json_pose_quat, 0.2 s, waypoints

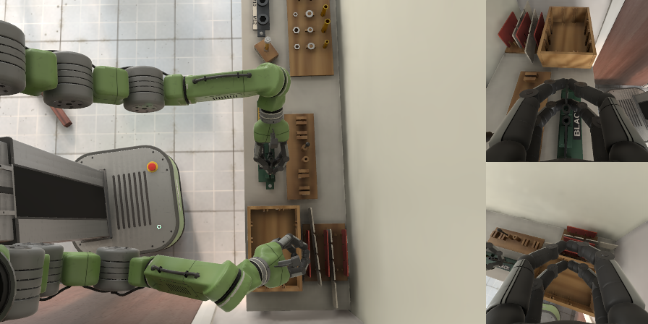R 613 -245 220, 66 11 -74, 17 -99 0, 0, tips 19 -7 146, 18 6 146, -18 7 146, -18 -6 146. L 593 -18 80, -7 -74 -67, -99 10 -2, 0, tips 18 6 145, 18 -6 146, -18 -6 145, -18 6 145. Camera 495 -158 1261, 2 14 -99, 99 -14 0
{"right": {"position": [0.613, -0.245, 0.220], "rotation": [0.031, -0.930, -0.078, -0.357], "gripper": 0.000, "thumb": [0.019, -0.007, 0.146], "index": [0.018, 0.006, 0.146], "middle": [-0.018, 0.007, 0.146], "ring": [-0.018, -0.006, 0.146]}, "left": {"position": [0.593, -0.018, 0.080], "rotation": [0.296, 0.609, -0.682, 0.277], "gripper": 0.000, "thumb": [0.018, 0.006, 0.145], "index": [0.018, -0.006, 0.146], "middle": [-0.018, -0.006, 0.145], "ring": [-0.018, 0.006, 0.145]}}

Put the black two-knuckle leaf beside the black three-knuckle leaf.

{"right": {"thumb": [0.019, -0.005, 0.144], "index": [0.018, 0.002, 0.145], "middle": [-0.018, 0.003, 0.144], "ring": [-0.018, -0.003, 0.145]}, "left": {"position": [0.592, -0.018, 0.077], "thumb": [0.018, -0.023, 0.126], "index": [0.018, 0.034, 0.115], "middle": [-0.018, 0.033, 0.115], "ring": [-0.018, -0.032, 0.116]}}
